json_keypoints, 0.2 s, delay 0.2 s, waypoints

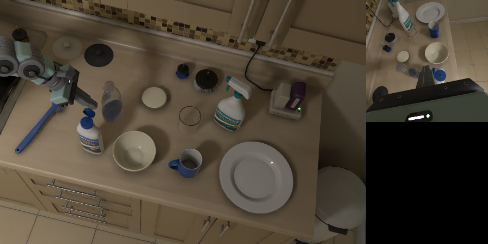R 503 -610 252, 7 -55 -83, -99 -11 0, 0. Base. Camera -74 -877 1351, 46 -2 -89, 15 -98 10
{"arm": {"points": [494.9, -543.3, 351.7, 512.7, -608.6, 252.1, 492.8, -610.9, 252.0]}, "base": [0.0, 0.0, 0.000]}

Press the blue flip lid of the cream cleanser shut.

{"arm": {"points": [466.0, -537.4, 348.1, 483.1, -602.8, 248.4, 463.2, -605.0, 248.5]}, "base": [0.3, -0.3, 0.000]}
